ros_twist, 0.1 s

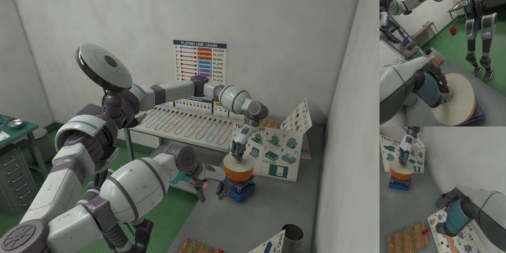R 547 -241 405, 0 0 -100, 87 50 0, 44, tips 21 26 153, 34 90 155, 9 91 155. L 630 227 264, -1 0 -100, 49 87 0, 24, tips 22 -35 153, 34 -79 154, 9 -80 154. Base. Camera 648 -963 1127, -20 84 -51, 98 21 -3

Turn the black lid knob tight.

right_twist: {linear: {x: 0.000, y: 0.000, z: 0.000}, angular: {x: 0.00, y: 0.00, z: 0.00}}
right_gripper: {position: 0.045}
right_thumb: {thumb_x: 0.000, thumb_y: 0.000, thumb_z: 0.000}
right_index: {index_x: 0.000, index_y: 0.000, index_z: 0.000}
right_middle: {middle_x: 0.000, middle_y: 0.000, middle_z: 0.000}
left_twist: {linear: {x: 0.003, y: -0.003, z: 0.000}, angular: {x: -0.01, y: 0.00, z: 0.09}}
left_gripper: {position: 0.009}
left_thumb: {thumb_x: -0.002, thumb_y: 0.040, thumb_z: 0.011}
left_index: {index_x: 0.003, index_y: -0.021, index_z: 0.005}
left_middle: {middle_x: -0.001, middle_y: -0.023, middle_z: 0.007}
cmd_vel: {linear: {x: 0.000, y: 0.000}, angular: {z: 0.00}}
